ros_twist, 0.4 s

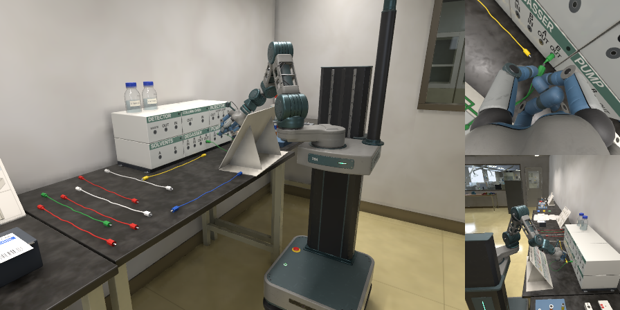R 59 -556 917, 34 -61 -71, -94 -21 -26, 0, tips 0 -25 160, 8 0 150, 0 -12 139, 23 0 98. Base. Camera 1312 332 1250, -80 -53 -29, -55 84 -2

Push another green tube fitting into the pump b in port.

twist: {linear: {x: -0.205, y: -0.023, z: -0.038}, angular: {x: 0.02, y: 0.01, z: -0.38}}
gripper: {position: 0.000}
thumb: {thumb_x: 0.000, thumb_y: 0.000, thumb_z: 0.000}
index: {index_x: 0.000, index_y: 0.000, index_z: 0.000}
middle: {middle_x: 0.000, middle_y: 0.000, middle_z: 0.000}
ring: {ring_x: 0.000, ring_y: 0.000, ring_z: 0.000}
cmd_vel: {linear: {x: 0.000, y: 0.000}, angular: {z: 0.000}}
